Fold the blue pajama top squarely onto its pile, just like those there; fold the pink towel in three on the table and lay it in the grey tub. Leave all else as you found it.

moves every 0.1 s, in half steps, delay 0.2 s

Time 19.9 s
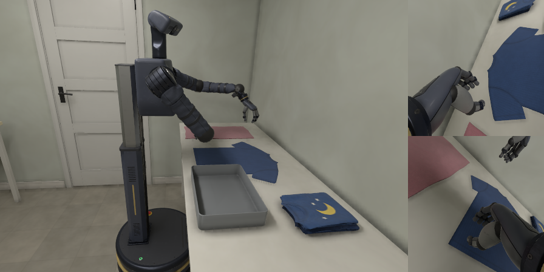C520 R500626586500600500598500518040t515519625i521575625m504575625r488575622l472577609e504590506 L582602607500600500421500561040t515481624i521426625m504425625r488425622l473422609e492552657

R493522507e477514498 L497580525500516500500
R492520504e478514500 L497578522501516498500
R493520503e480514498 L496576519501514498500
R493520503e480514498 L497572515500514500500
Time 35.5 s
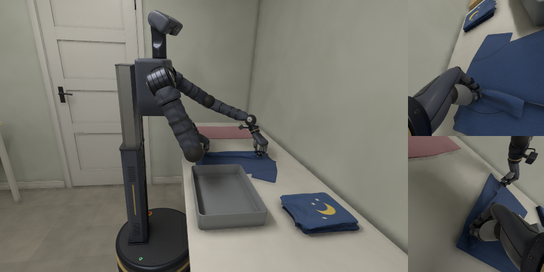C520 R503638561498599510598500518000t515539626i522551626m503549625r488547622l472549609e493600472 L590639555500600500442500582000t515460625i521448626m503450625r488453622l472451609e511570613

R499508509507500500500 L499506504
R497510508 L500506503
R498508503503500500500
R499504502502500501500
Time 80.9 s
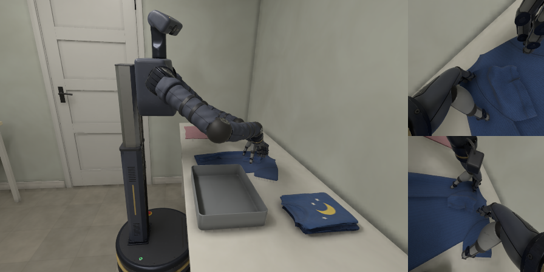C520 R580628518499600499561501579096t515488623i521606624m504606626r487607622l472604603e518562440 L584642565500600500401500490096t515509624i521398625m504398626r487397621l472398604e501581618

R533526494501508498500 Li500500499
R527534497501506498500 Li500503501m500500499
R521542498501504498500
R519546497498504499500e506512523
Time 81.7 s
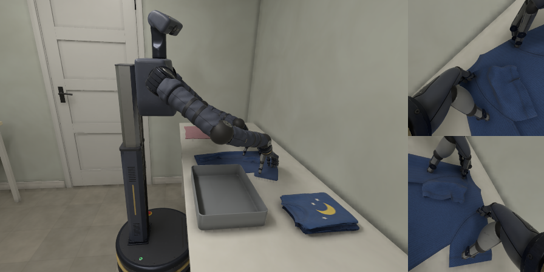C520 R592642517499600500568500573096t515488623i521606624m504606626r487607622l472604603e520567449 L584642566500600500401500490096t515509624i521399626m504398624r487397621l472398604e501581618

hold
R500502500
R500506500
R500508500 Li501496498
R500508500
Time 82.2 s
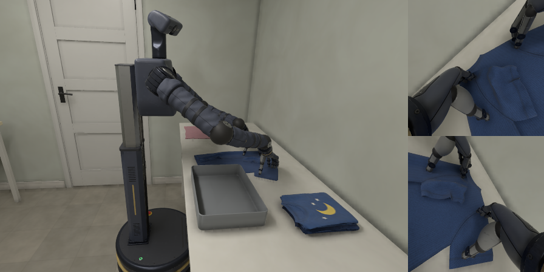C520 R592642517500600500568500573096t515488623i521606624m504606626r487607622l472604603e520567449 L584642566500600500401500490095t515509624i521400626m504398625r487397621l472398604e501581618

R500510500
R500512500m501500500 Li500495497
Li500494497
R498512499 Li500494497
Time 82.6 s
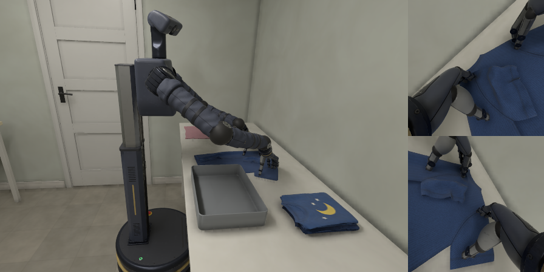C520 R592643517501600501568499573096t515488623i521606624m504606625r487607622l472604603e520568449 L584642566500600500401500490095t515509624i521399626m504397625r487397621l472398604e501581618

Li500493496
Li501493496
Rm500501501 Lm500501500
Rt500501500 Li501500500
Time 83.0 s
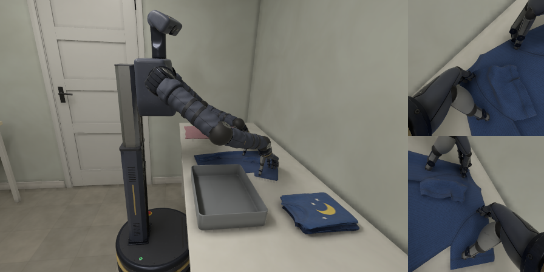C520 R592643517501600501568498573096t515487623i521606624m504606625r487607622l472604603e520568449 L584642565500600500401500490096t515509624i521396625m504397625r487397621l472398604e501581618

Li500502500
hold
L502500504i499500500
Rt500501500 L501500506
Rt500502500m500499501 L500500510i500497499
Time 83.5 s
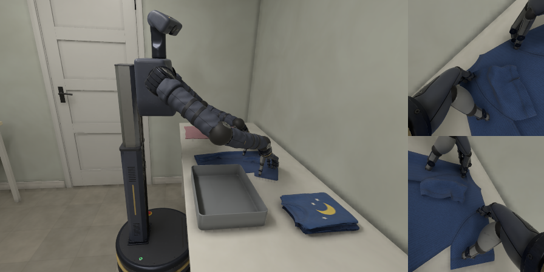C520 R592643517501600501568498573096t515487622i521606624m504607625r487607622l472604603e520568449 L584642565500600500401500490095t515508624i521400626m504398625r487397621l472398604e501581618

L499502512
Rt500502500 L501502513
Rt500503501 L501502513
L501502513i500498499
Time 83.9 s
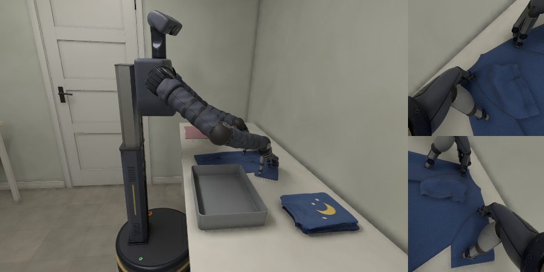C520 R592643517501600501568498573096t515489622i521606624m504607625r487607622l472604603e520568449 L584642567500600500401500490095t515508624i521399626m504398625r487397621l472398604e500581620

L499502512
L498502513
L500502514
L501502513i500495498
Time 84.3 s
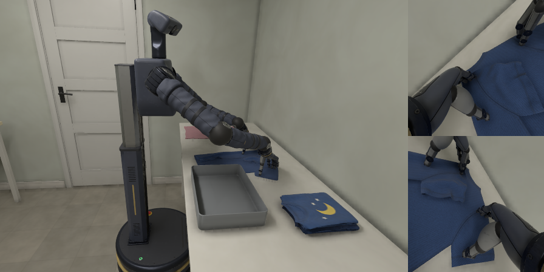C520 R592643517501600501568498573096t515490623i521606624m504607625r487607622l472604603e520568449 L583642570500600500401500490094t515508624i521401626m504398625r487397621l472398604e499581622

Rt501502500m500498500 L500502510m499500500
Li500494498
Li500494498
Rm500498501
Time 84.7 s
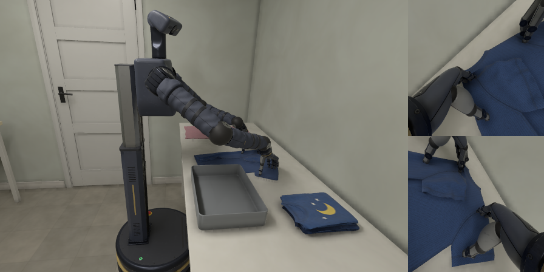C520 R592643517501600501568498573096t515491623i521606624m504607625r487607622l472604603e520568449 L583642572500600500401500490094t515508624i521401626m504398625r487397621l472398604e499581623

Rt501502501 Li500495498m500499500
Li500498499
Li500499500
Rm500498502 L503502500
Rt500501500
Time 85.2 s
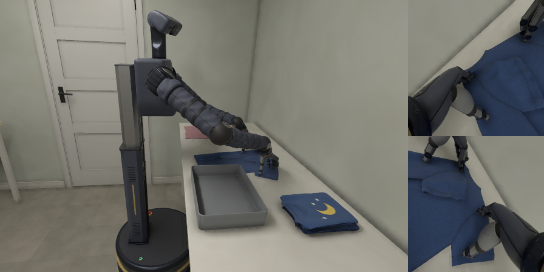C520 R592643517501600501568499573096t516491623i521606624m504607625r487607622l472604603e520568449 L583642573500600500401500490095t515508624i521399626m504398625r487397621l472398604e499581623

hold
Rm500498501
Lm501500500
hold
hold
Rm500498500
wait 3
Lm499500500
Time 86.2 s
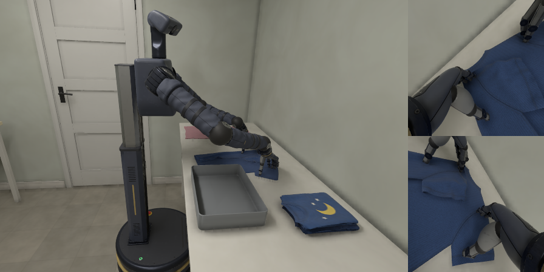C520 R592643517501600501568498573096t515491623i521606624m504607625r487607622l472604603e520568449 L583642572500600500401500490096t515508624i521397625m504397625r487397621l472398604e499581623

hold
hold
Rm501497501
hold
hold
hold
hold
hold
hold
Rm500497502
Lm501500500
hold
Rm500497501
hold
hold
hold
Lm499500500
hold
Rm500498500
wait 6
Rm500497501
hold
R497514498
L502502501
Rm500497502
L500504503500498497500
L499504504
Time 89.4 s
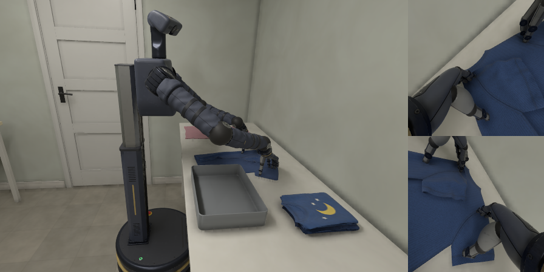C520 R592643517501600501568498573096t515491623i521606624m504606625r487607622l472604603e520568449 L583642572500600500401500490096t515508624i521397625m504397625r487397621l472398604e499581623

R498514496 L501504506501500498500m501500500
Rt501501500m501497501 L501502508
L500502510
L499502512
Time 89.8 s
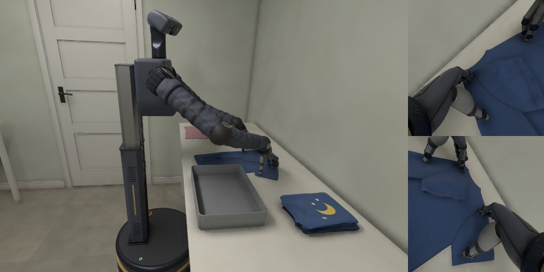C520 R592643517501600502568498573096t516491623i521606624m504606626r487607622l472604603e520568449 L583642573502600500401502489096t515508624i521397625m505397625r487397621l472398604e498581624

L499502512t499500500m499501500
R497512498 L498502513
L498502513
Rt500501501m500497501 L499504516
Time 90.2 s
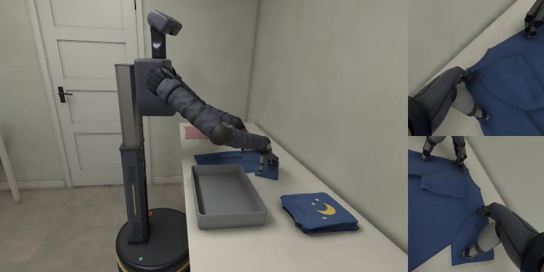C520 R592643517501600502568498573096t516491623i521606624m505606626r487607622l472604603e520568449 L582642576502600500401502489096t515509624i521397625m504398625r487397621l472398604e497581626

L499504516
Rt499501500m499498500 L498502513t499500499e498494513
L499502512
L501502508t499499499
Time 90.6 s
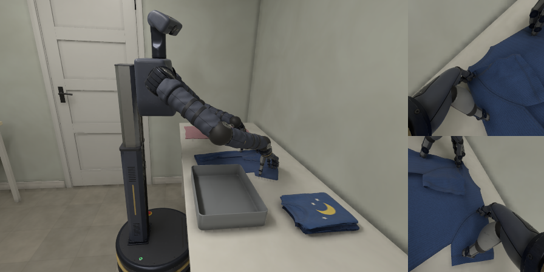C520 R592643517501600501568498573096t516492623i521606624m504606625r487607622l472604603e520568449 L582642579502600500401502489096t515508624i521397625m504398625r487397621l472398604e496581629

Lt499498500m499500500
Rm500497501 Lt500495501
R498512499 Lt500496501m499499501
R498514499
